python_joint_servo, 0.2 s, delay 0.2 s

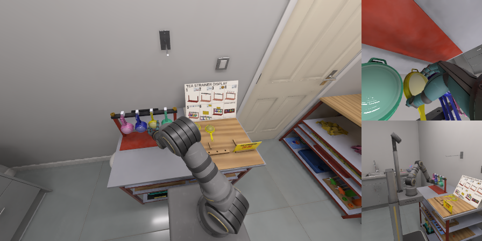R joints -40 40 -10 113 3 -39 -125, 564 251 944, 100 0 4, 3 69 -72, 65, tips 13 0 105, 18 78 105, 3 78 106. Torso joints 582. Base. Head -8 47. Camera 19 148 1554, 67 -10 -73, -14 -99 0
arm.servo_j([-0.693, 0.698, -0.173, 1.977, 0.052, -0.676, -2.189])
arm.gripper.move(0.065)
arm.move_thumb(0.013, 0.000, 0.105)
arm.move_index(0.018, 0.078, 0.105)
arm.move_middle(0.003, 0.078, 0.106)
torso.move(0.582)
base.move(0.000, 0.000, 0.000)
head.move(-0.139, 0.821)

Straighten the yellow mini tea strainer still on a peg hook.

arm.servo_j([-0.700, 0.703, -0.175, 1.975, 0.069, -0.675, -2.194])
arm.gripper.move(0.050)
arm.move_thumb(0.013, 0.005, 0.105)
arm.move_index(0.018, 0.075, 0.105)
arm.move_middle(0.003, 0.076, 0.106)
